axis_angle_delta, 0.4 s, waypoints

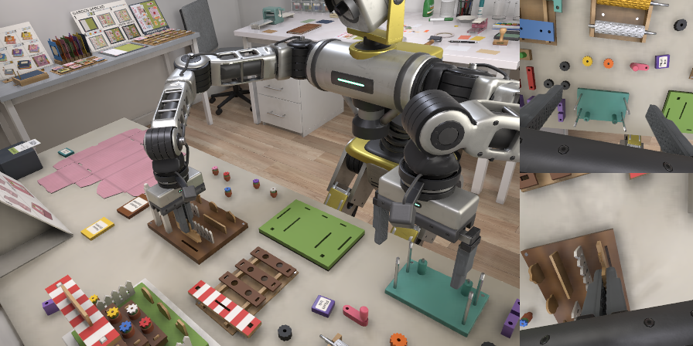R 529 -113 76, 0 0 -100, 99 12 0, 3. L 380 344 198, 0 0 -100, 0 -100 0, 110. Base. Camera 770 544 617, -48 -69 -54, -77 63 -12

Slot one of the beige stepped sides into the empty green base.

right position: -3.6 3.3 3.1; rotation: -0.03 0.01 1.00 13.1; gripper: 0.0
left position: 0.0 0.0 0.0
base: 0.0 0.0 0.0
